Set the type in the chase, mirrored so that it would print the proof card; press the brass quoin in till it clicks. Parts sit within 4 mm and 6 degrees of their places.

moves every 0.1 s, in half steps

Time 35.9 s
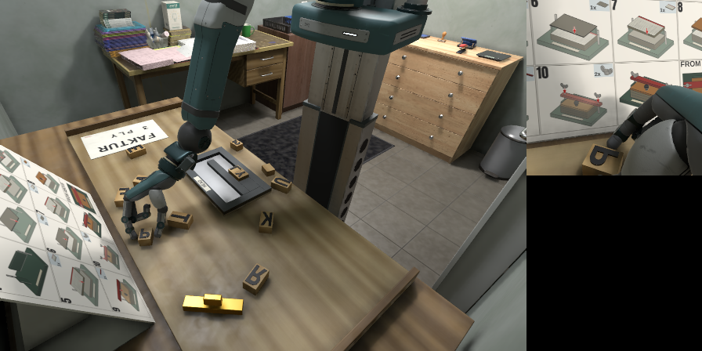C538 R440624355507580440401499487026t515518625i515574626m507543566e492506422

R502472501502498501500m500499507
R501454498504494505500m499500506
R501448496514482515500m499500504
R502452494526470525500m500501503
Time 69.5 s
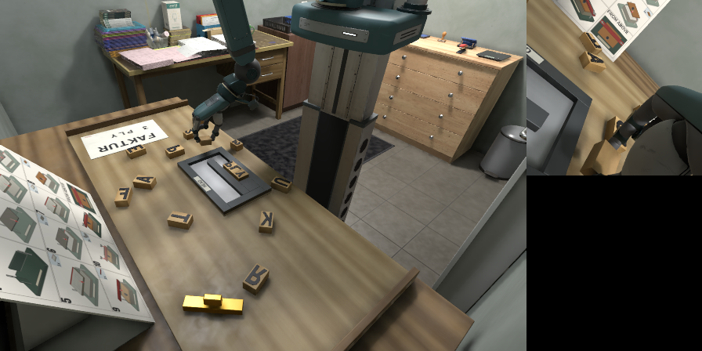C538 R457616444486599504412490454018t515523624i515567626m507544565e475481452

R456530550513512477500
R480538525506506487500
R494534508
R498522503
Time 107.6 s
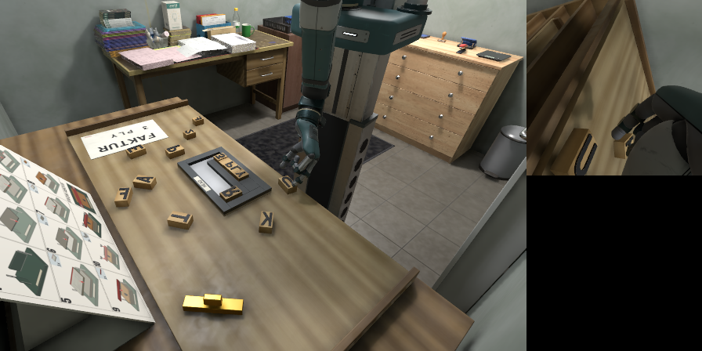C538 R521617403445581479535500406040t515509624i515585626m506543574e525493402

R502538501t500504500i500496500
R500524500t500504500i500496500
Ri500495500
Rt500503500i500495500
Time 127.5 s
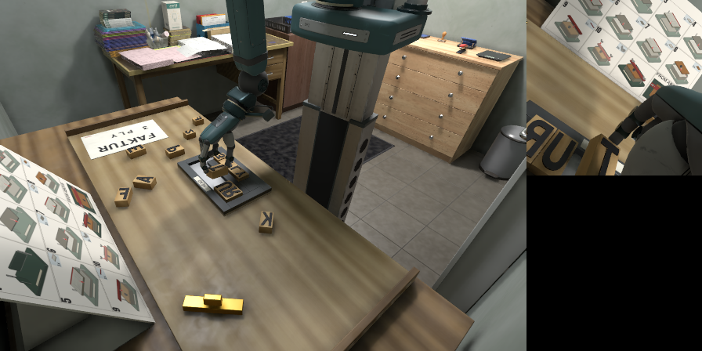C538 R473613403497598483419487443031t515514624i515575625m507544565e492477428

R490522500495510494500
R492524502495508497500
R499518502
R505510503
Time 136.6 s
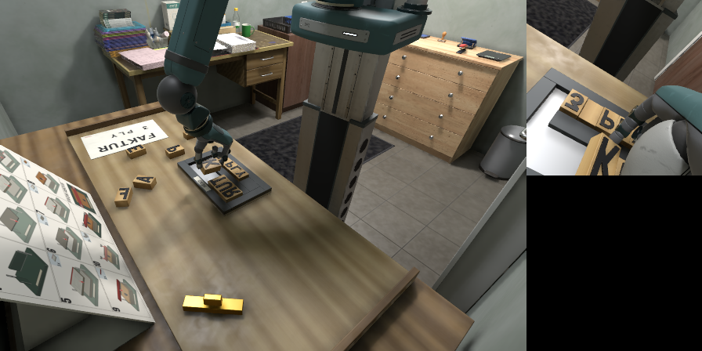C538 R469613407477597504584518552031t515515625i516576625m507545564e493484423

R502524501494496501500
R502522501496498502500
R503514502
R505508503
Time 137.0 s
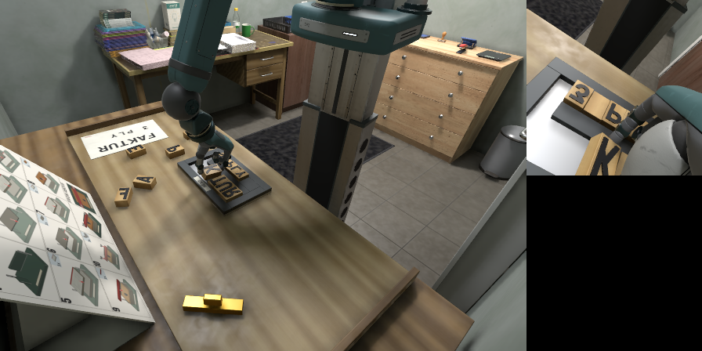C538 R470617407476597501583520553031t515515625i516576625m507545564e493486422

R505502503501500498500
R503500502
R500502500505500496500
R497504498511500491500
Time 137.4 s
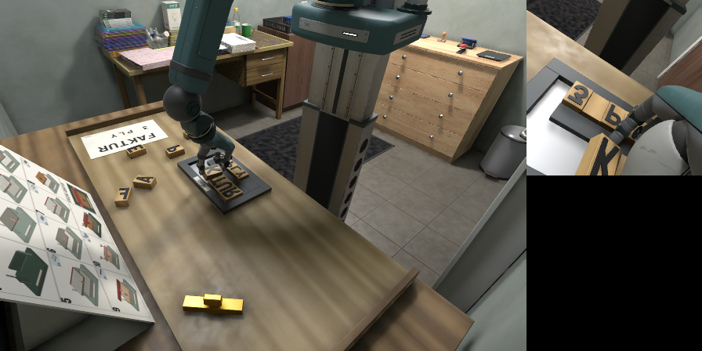C538 R470618407477597502583518553031t515515625i516576625m507545564e493488422

R495508497512500489500
R493512495511500491500
R494512498507500493500
R494512505502500497500t501508499
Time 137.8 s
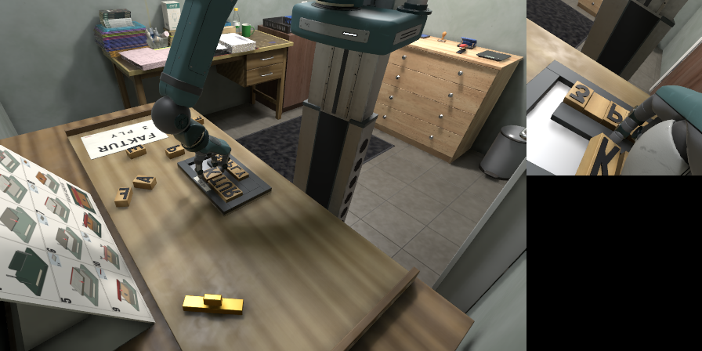C538 R469620407485598510584507554031t515515625i516576625m507545564e492496422

R495506507498500499500
R498498503
R502496497500500500500
R507498490502500501500
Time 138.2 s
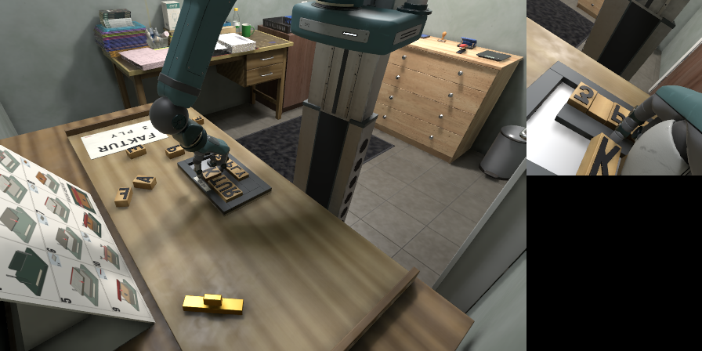C538 R469620407486598510584507554030t516515624i515576625m507545564e492496422

R511500488
R510502490502500501500
R506502492502500501500
R501504498
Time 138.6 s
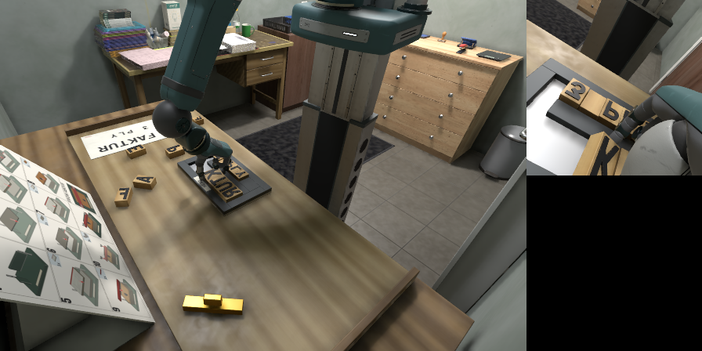C538 R470620405485598511584507554031t516515624i516576625m507545564e493497420

R500506500
hold
R499504502
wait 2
R498504503
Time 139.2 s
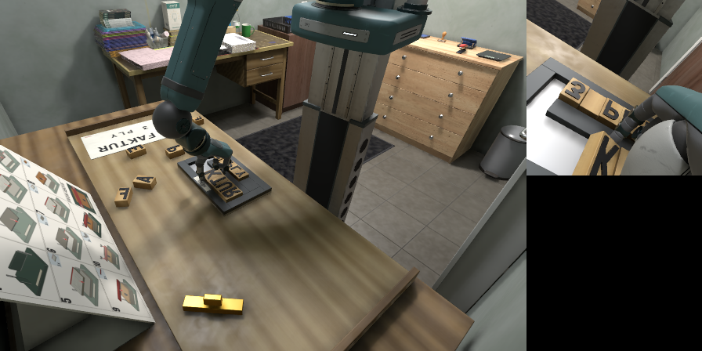C538 R471621405485598511584507554031t516515624i516576625m507545564e493497420

R495504507498500499500
R492506509
R492506509
R495506507497500501500
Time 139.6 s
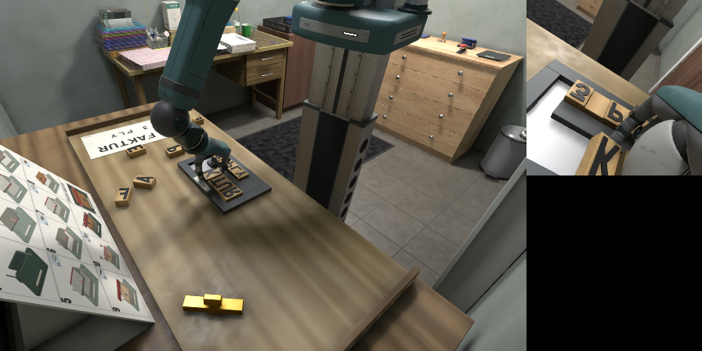C538 R469621407486598511584506554031t516515624i515576625m507545564e492498422

R498506503
R500502500
R501498498
R501496498
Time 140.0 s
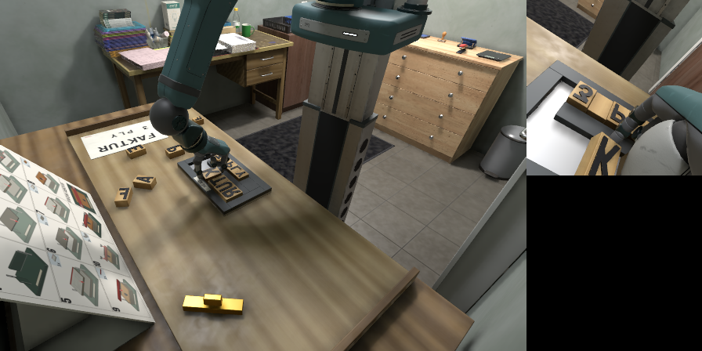C538 R469621407486598510584507554031t516515624i515576625m507545564e492497422

hold
hold
hold
R503500495502500501500
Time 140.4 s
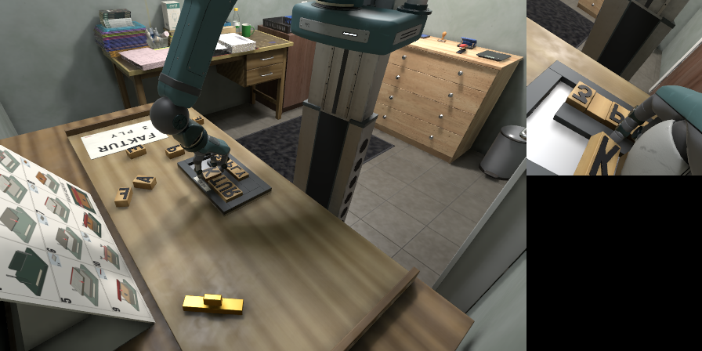C538 R469620407485598509584507554030t516515624i515576625m507545564e492496422

R507500493
R507502493502500501500
R503502495
R501504498
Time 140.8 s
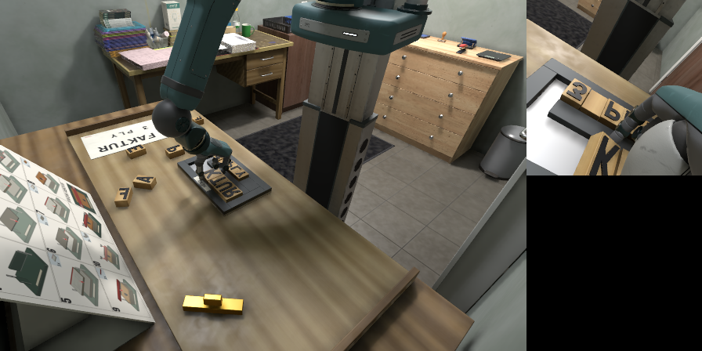C538 R470620406485598511584507554030t516515624i516576625m507545564e493497421

R499506502
R499506502
hold
Rt499507499
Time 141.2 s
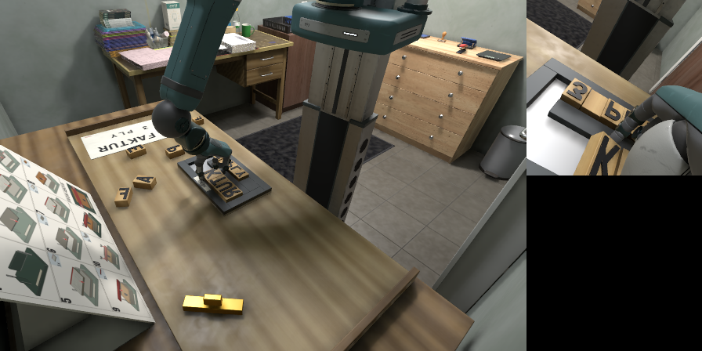C538 R470621406485598511584507554030t516515624i515576625m507545564e493497421

hold
Rt499505500i500495500
R500504500t500502500i500498500
Rt501499500i500501500
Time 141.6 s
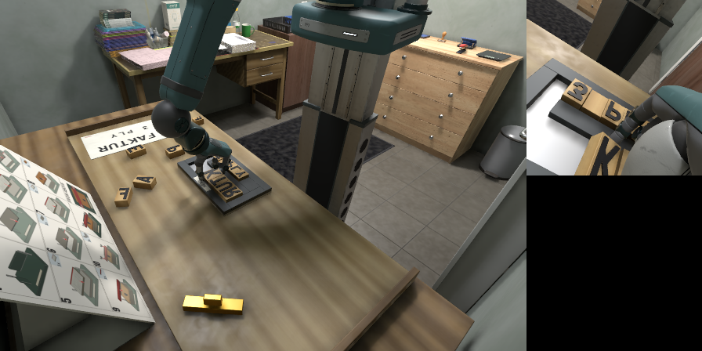C538 R470621406485598511584507554031t515515624i515576625m507545564e493497421

R500502500t501497500i500504500
R501500498t501495500i501506500
R501498498t500491500i500512500m500499504
R500490500t500494500i500512500m500499507
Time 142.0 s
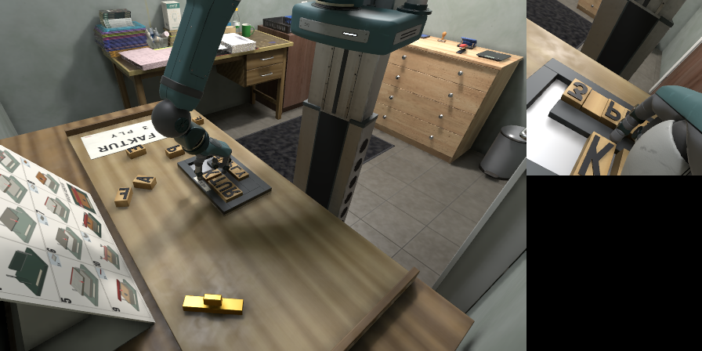C538 R470620406485598511584507554039t516509624i515582625m507544565e493497421

R500472500501502503500i500507500m500499507
R497456501501508506500i500502500m500500506
R493458500502524518500i500499500
R486470500501540530500
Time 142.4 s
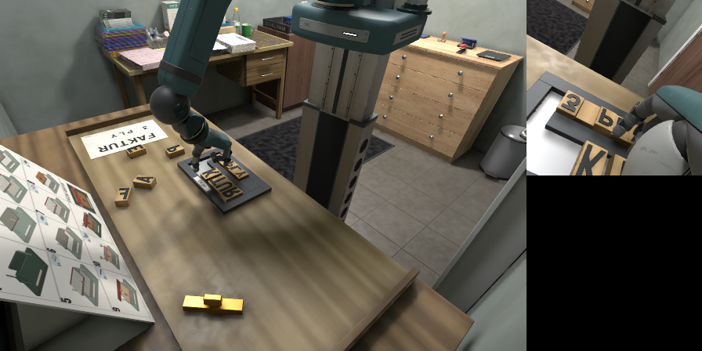C538 R469613406479597513588513547046t516506624i515589625m507543573e493489422

R482482498501548534500
R478490497501554534500i500499500
R478494497499556533500
R478496497497558532500
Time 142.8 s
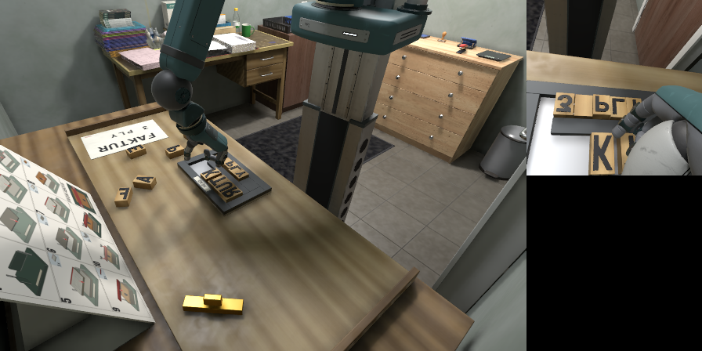C538 R464610406462589525593536511045t516506624i515588625m507544574e494482423

R478498497497558529500
R475498497495560528500
R472496498494562527500
R472496498493564524500
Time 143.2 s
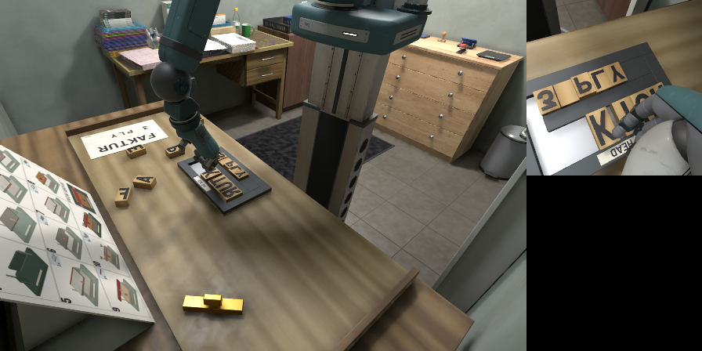C538 R459609405459582540578555469045t516506624i515588625m507544574e493479426

R472498498491564523500
R472498498488564521500
R471498500486564520500
R471498500485564519500
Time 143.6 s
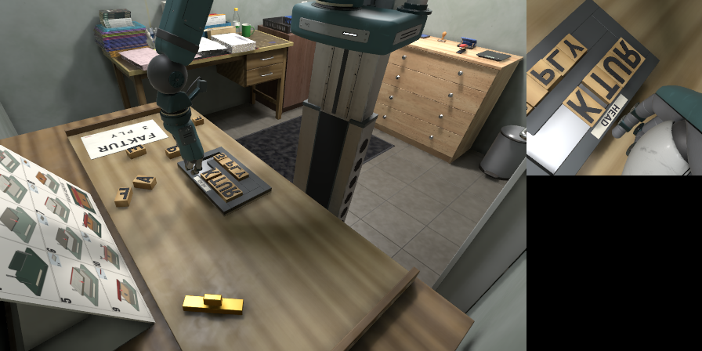C538 R453608405469580552545560434045t516506624i515588625m507544574e491477429

R471498500483566518500
R472496502479564517500
R473496504476562517500
R475498505473562518500
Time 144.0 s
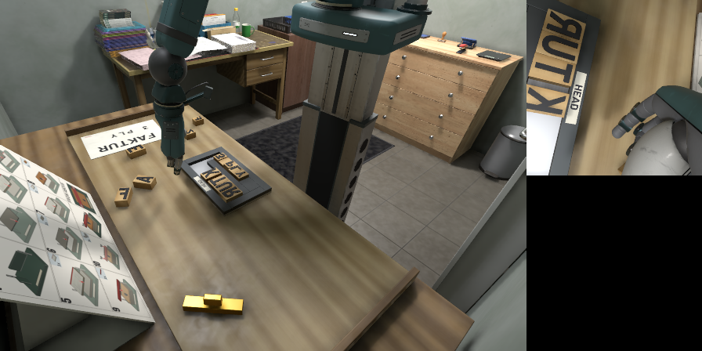C538 R447608406484584551499552414045t516506624i515588625m507544574e489473433

R475498505469560517500
R474498506466558518500
R477498509464556517500
R477498509461554517500
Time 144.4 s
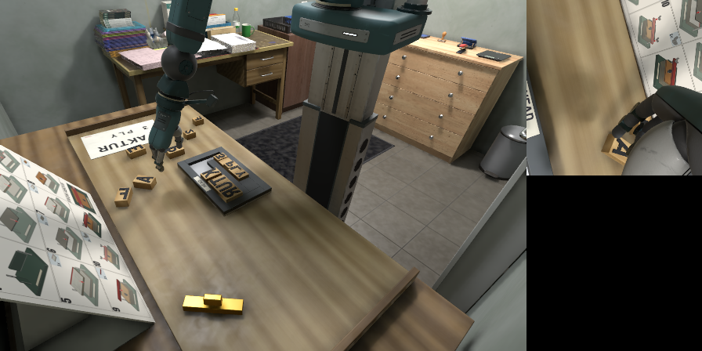C538 R442608406492594534455527415045t516506624i515588625m507544574e487471437

R477500509458552515500
R477502509458552512500
R476504510457552507500
R476506510456552504500
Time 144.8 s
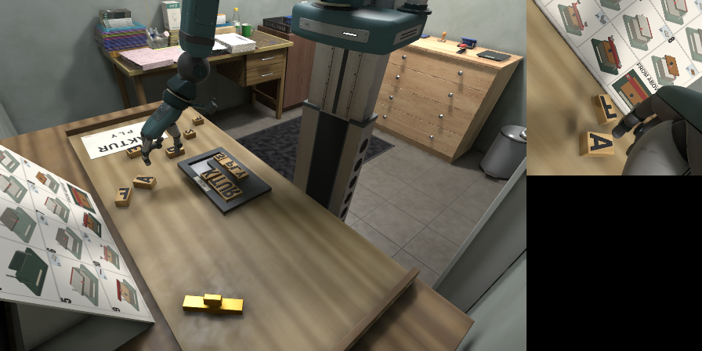C538 R438608407492599510427501432045t516506624i515588625m507544574e484472440

R473508511455552498500
R470510511456552494500
R472512512456550489500
R472514512457550485500
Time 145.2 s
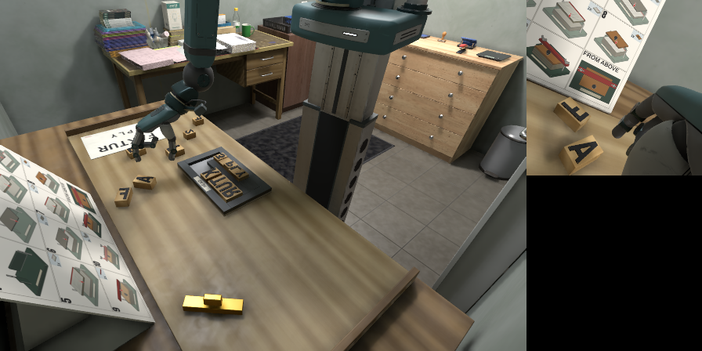C538 R432610408493597476405486472045t516506624i515588625m507544574e480479443

R472514510459550482500
R473516511460546480500
R479512510470536484500
R485510507478526490500
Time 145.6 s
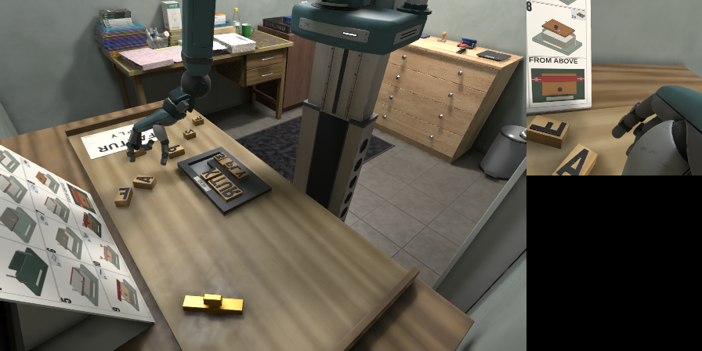C538 R426613409494588452400497508045t516506624i515588625m507544574e477484445

R492504504489514495500
hold
R499500502500500500500
hold
hold
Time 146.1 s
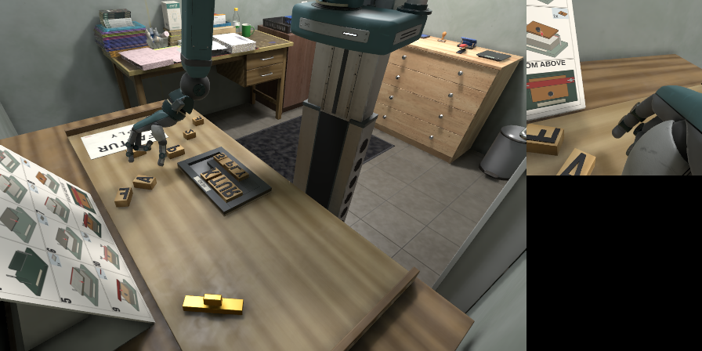C538 R425614409493585448401500514045t516506624i515588625m507544574e477485445

hold
R500508486500498500500t500505500i500494500
R499518473500494500500
R498526467500494500500i500494500
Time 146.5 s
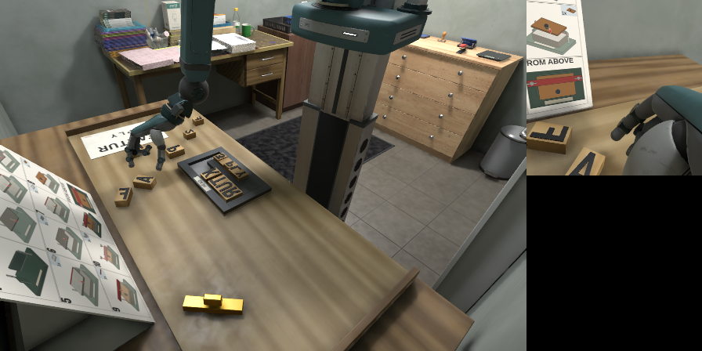C538 R425616405494585448401500511039t516509624i515582625m507544574e477487444

R499530470500494500500t500504500i500495500
R499528477t500504500i500495500
R499524484500498500500i500495500
R500514493500498500500t500503500i500495500
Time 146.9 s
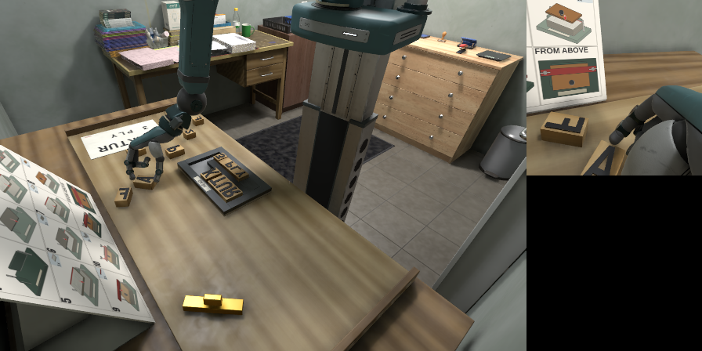C538 R425622401495585448400500509032t516513624i515577625m507544574e477494441

Rt500504500i500495500
Rt500501500i500499500
R500500500t500505500i500496500m500500499
Rt500506499i501494499m500500497
Rt500508499i501493499
Ri501493499m500500497
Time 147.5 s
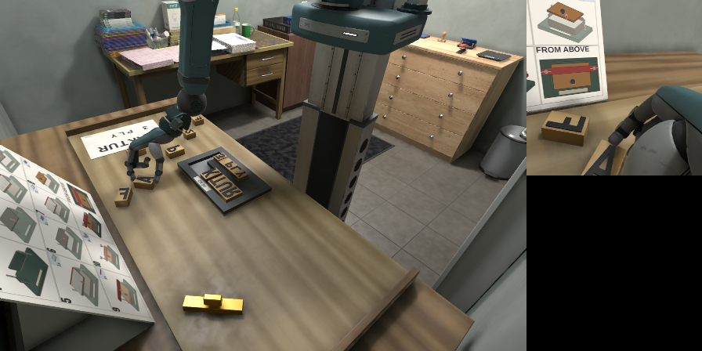C538 R425622401495585448400500509030t515514624i516575625m507544571e477494441

R500500500502498501500i500493499m500500497
R501500498510490500500m500500497
R503498495520482499500m500500497
R505498496527474499500
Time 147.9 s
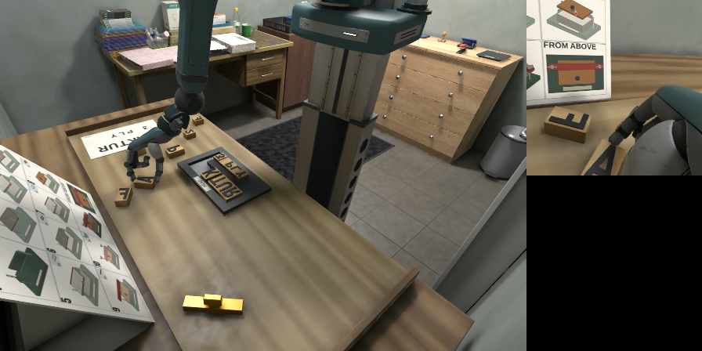C538 R425622401499589454400499502030t516515624i515575625m507544568e478493441

R506500495530468502500m500500497
R505500493532464503500
R505500493533462505500
R506500495529462508500
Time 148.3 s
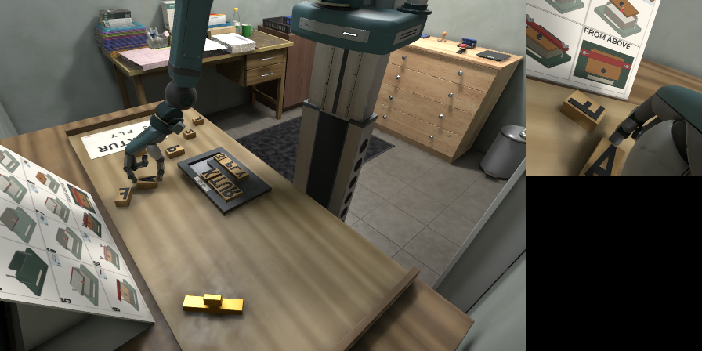C538 R426622400505597474402500479030t516515624i515575625m507544565e479490439

R508500496528462509500
R508500496526460511500
R507502493525460513500
R507502493524460514500
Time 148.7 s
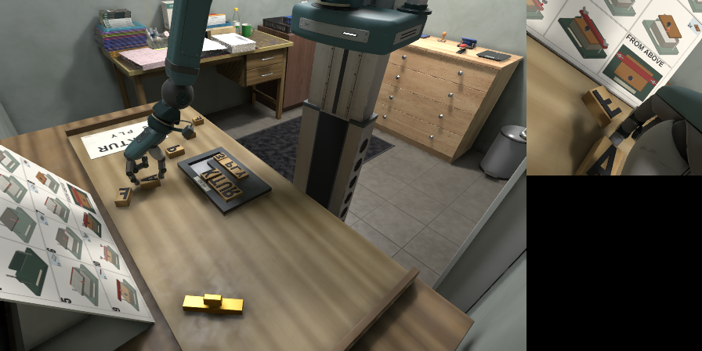C538 R428622400500600498414499448030t516515624i515575625m507544565e480489438

R508502496523460516500
R507502497522460517500
R507500497521462519500
R507488497516466519500
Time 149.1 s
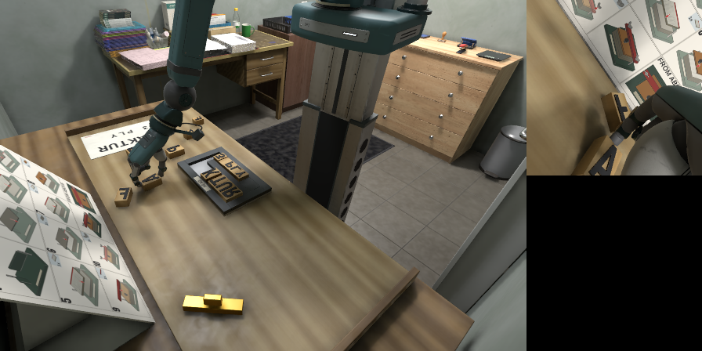C538 R429622400486598513433500426030t516515624i515575625m507544565e481489436

R508472498511474520500
R528454509494490520500
R555448523478506519500
R589462537468514515500
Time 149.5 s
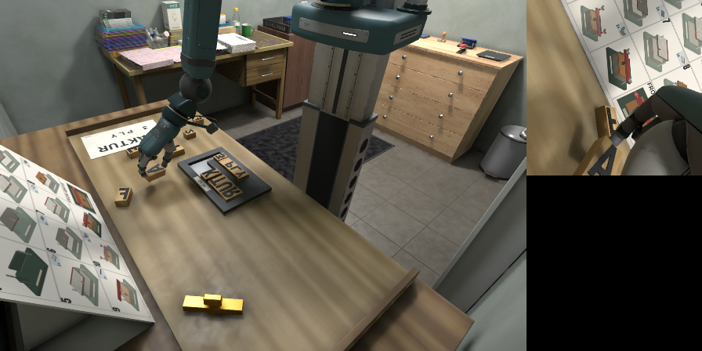C538 R433615401472595511442492419030t515515624i515575625m507544565e483481436

R611484547465518505500
R609500546476518489500
R597508542487516477500
R571508531495514475500
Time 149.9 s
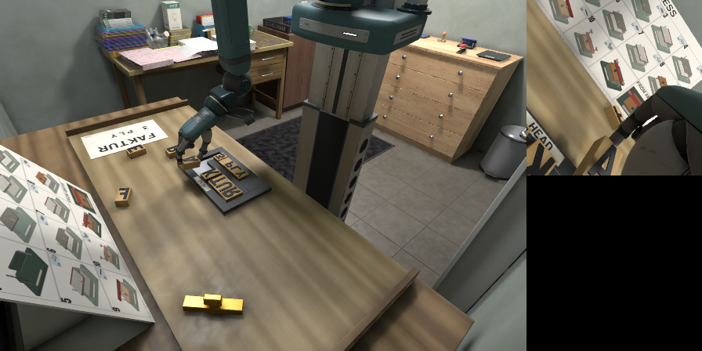C538 R457612411475597495431479431030t515515624i515575625m507544565e485479434

R544506518500508478500
R520502506502504487500
hold
hold
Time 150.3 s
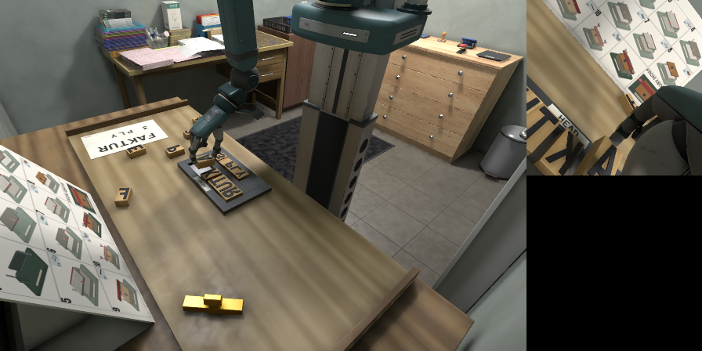C538 R463613413485599496426486434030t515515624i515575625m507544565e486477434

hold
R496512502502498501500
R495524504503498502500
R495526504503498502500
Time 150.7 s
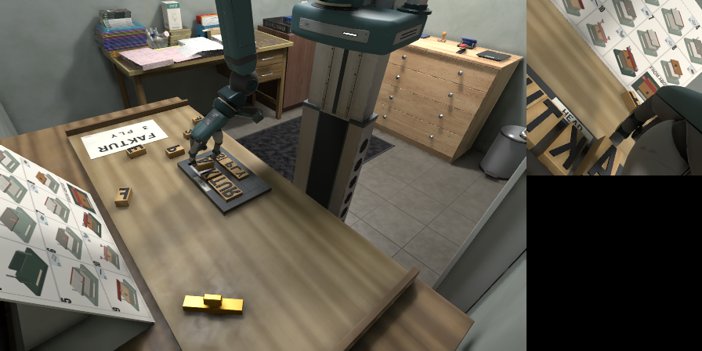C538 R463616414484599498427486433030t515515624i515575625m507544565e485479434

R498520503
R504510505
R507504505
R505502503501500498500
